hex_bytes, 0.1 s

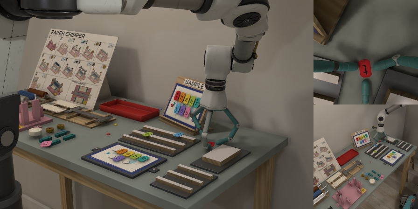R 164 531 1236, -3 100 4, 61 5 -79, 31, tips 0 -23 167, 19 11 167, -19 11 167. Base. Camera 510, 0 29 96, 100 0 0

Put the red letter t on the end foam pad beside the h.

800800800800800800D9C8008208007E67F47FD81A7F37FD800800800
